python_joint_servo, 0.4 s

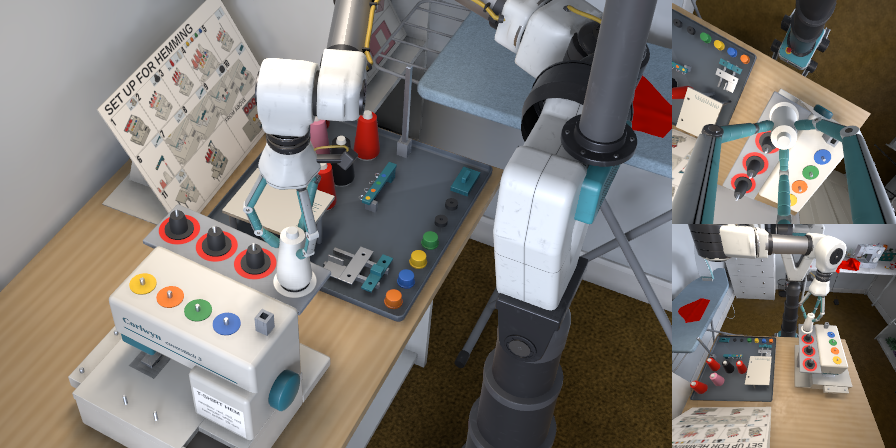R joints 99 19 -92 130 96 -86 23, 368 63 1105, 1 -1 -100, 5 100 -1, 35, tips 0 -24 198, 21 12 199, -21 12 199. Torso joints 476. Base. Camera -170 965 2243, 32 -61 -72, -89 -46 0
arm.servo_j([1.728, 0.337, -1.609, 2.264, 1.684, -1.503, 0.399])
arm.gripper.move(0.035)
arm.move_thumb(0.000, -0.024, 0.198)
arm.move_index(0.021, 0.012, 0.199)
arm.move_middle(-0.021, 0.012, 0.199)
torso.move(0.476)
base.move(0.000, 0.000, 0.000)

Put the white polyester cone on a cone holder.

arm.servo_j([1.725, 0.339, -1.611, 2.265, 1.679, -1.502, 0.398])
arm.gripper.move(0.034)
